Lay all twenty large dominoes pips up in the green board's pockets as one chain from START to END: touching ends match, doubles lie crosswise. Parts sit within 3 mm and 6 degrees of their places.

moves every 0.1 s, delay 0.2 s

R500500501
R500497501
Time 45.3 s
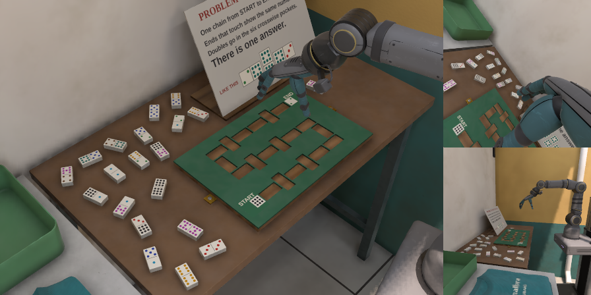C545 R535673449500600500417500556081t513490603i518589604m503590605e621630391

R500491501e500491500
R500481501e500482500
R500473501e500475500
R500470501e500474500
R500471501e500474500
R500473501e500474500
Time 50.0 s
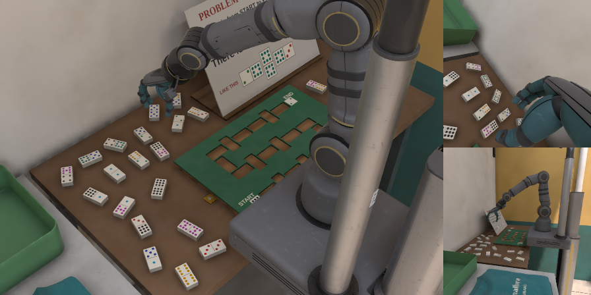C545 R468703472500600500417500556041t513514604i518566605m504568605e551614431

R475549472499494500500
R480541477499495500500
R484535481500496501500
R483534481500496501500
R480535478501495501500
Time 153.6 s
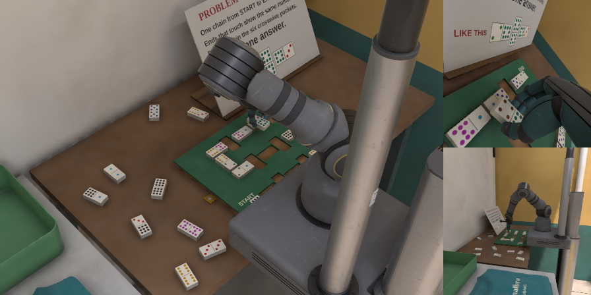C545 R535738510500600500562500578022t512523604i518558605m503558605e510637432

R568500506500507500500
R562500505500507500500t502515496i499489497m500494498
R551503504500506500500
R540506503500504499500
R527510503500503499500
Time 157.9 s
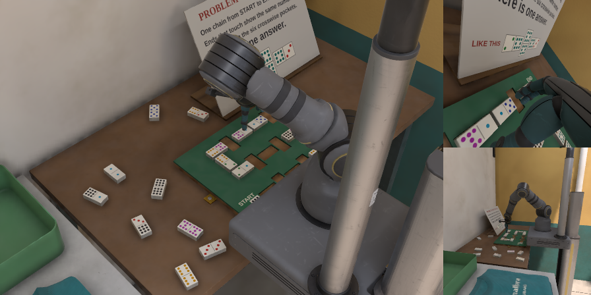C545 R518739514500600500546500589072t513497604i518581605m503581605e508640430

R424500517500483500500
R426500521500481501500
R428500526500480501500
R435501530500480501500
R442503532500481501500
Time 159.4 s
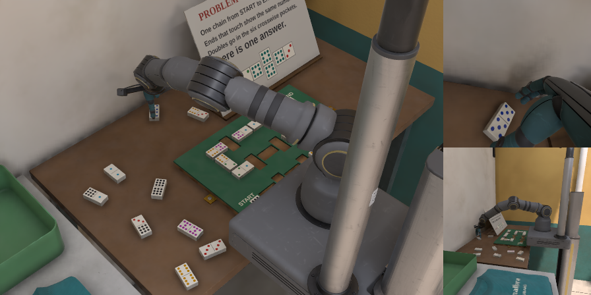C545 R459746534500600500493500600072t513497604i518581605m503581605e502662450

R501515501t500512500i500488500m500488500
R501517501t500504500i500497500m500498500
R500513500t500510500i500495500m500497500
Rt500503500i500496500m500497500
Rt500505500
Rt500499500i501500500m500495500
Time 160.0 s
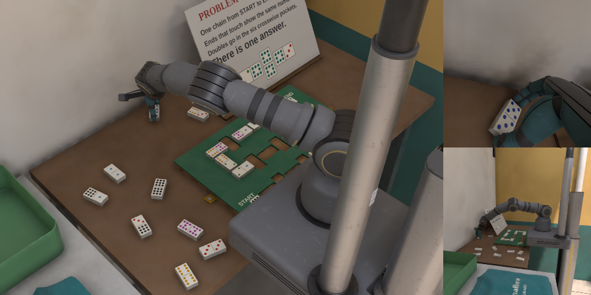C545 R459751534500600500493500600054t513507605i518573605m503575605e502666451

Rt500506500i500496500m500499500
Rt501514499i500492500m500498500
Rt501520497i499488499m500497499
R501499501m500496499
R501497501t501519497i499487499m500493499
R501492501t501517498
R502486499t501516498i500488499m500494499
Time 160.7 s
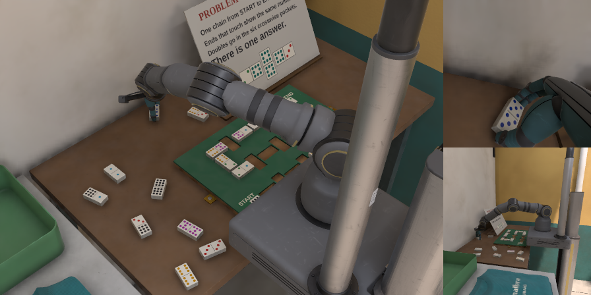C545 R459751534500600500493500600049t512510604i517571605m503572605e502666451

R507480494500498500500t501514499i500489500m500495500
R515475488500496500500t501513499i500490500m500496500
R528473479500493500500t501512499i500491500
R539474471500490500500t501514499i500490499
R551483465500487500500t501517498i500488499m500495500
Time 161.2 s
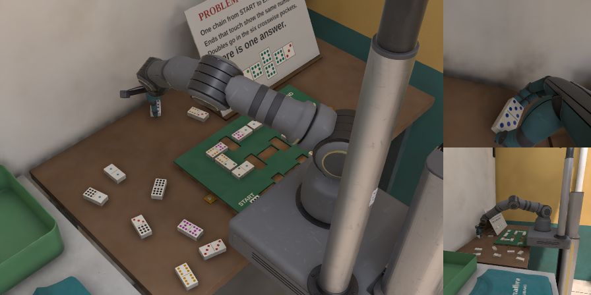C545 R462744532500600500490500600049t512509605i518571606m503571605e504655447

R560492462499484500500t501518497m500494499
R567499465499483499500t501518498m500495499
R571500472499482499500t501517498i499489499
R574500483499481499500t501516498
R575499495499480500500t501515498i499490499e566473535
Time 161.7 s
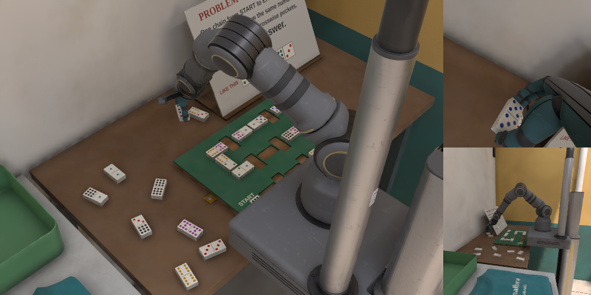C545 R486739517500600501470499595049t512509604i518570606m503571605e519632445

R575499508499480500500m500496500e568483537
R573499517499481500500t501514499e566492534
R567499525500483500500i500491499
R560500527500485500500
R549503525499488500500
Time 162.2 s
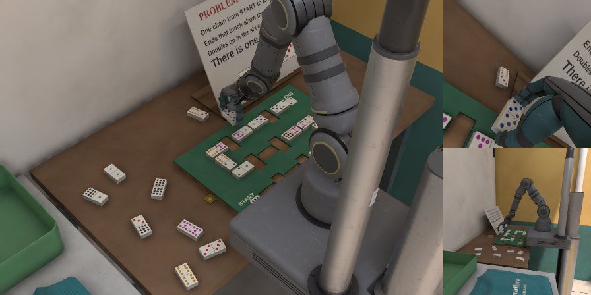C545 R518739517500600500443500582049t512509604i517570605m503571605e547624460

R539508520499491500500
R526511514499494500500
R516514509
R508514505500498500500
R503514502
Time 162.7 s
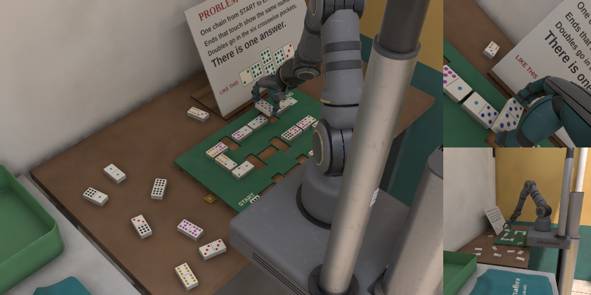C545 R536741526500600500431500573049t512509605i517570605m503571605e557629468

R501509501
hold
hold
hold
hold
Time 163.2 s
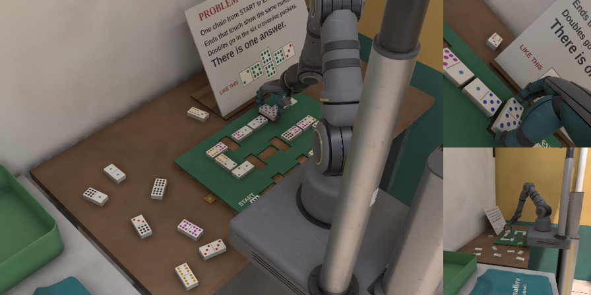C545 R538745527500600500430500572049t512509605i517570605m503571605e557631471

hold
R499500500
hold
hold
R499500500
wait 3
R500501500
R500502500
R500504500
R500505500
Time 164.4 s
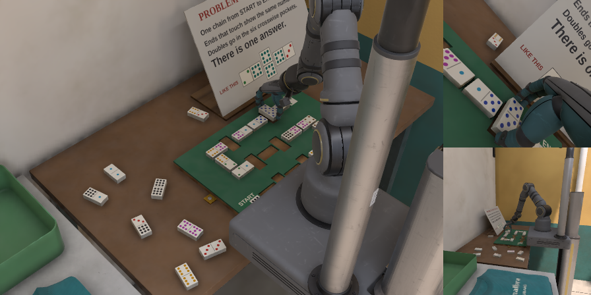C545 R537746527500600500430500572049t512509605i517570605m503571605e557631471

R500506500
R500505501
hold
R500501500
Rt501517498i500489499m500495499
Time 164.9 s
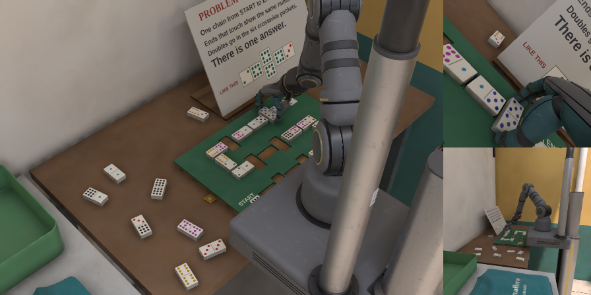C545 R537748527500600500430500572049t512509605i517570605m503571605e557633473

Rt501518498
Rt501515498i500490499m500496499
Rt500506500i500496500m500498500
R500500500500499500500t500499500i500501500m500500501
Ri500501500m500501500
Rt500498500i500502500m500502500
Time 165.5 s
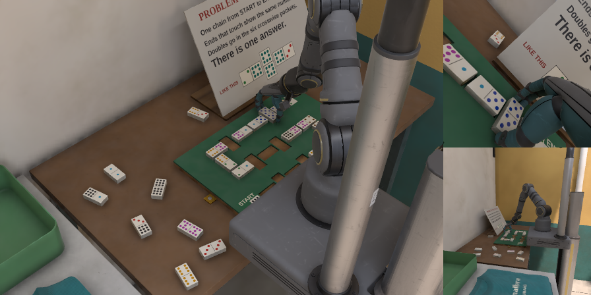C545 R537748527500600500430500572051t512508605i518571605m503571605e557633472

R499499500t500498500i500502500m500503500
R499497501t500495500i500504500m500505500
R499493500t500490500i500509500m500511500
R500488500t500492500m500508500
R496485501500499500500
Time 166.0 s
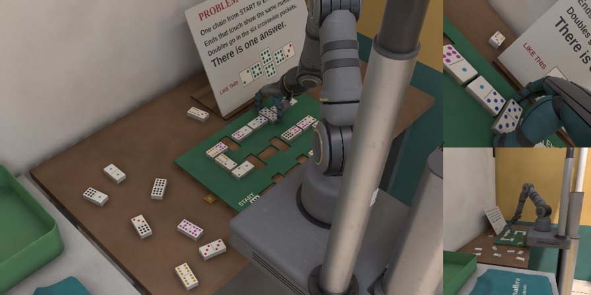C545 R537747527500600500430500571062t512502605i518576605m503577605e557632472

R491484502500497500500
R486483503500496500500
R484483503500496500500
R486485502500497500500
R490489501500497500500
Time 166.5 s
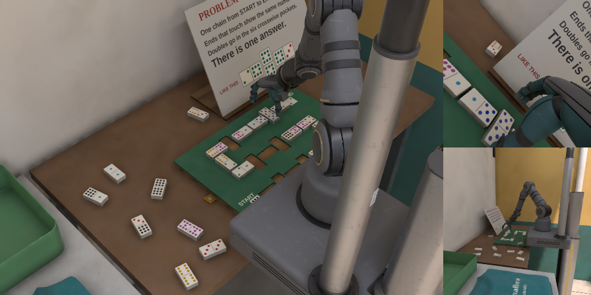C545 R533740528500600500427500568072t512497605i518581605m503582605e556629468

R494494501
hold
hold
hold
hold
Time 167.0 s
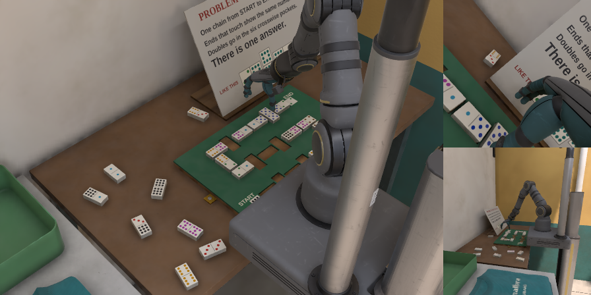C545 R530737528500600500425500566072t512497605i518581605m503582605e555627467

B493499500
B478497500
B462496500
B453495500
B452494500
B460495500
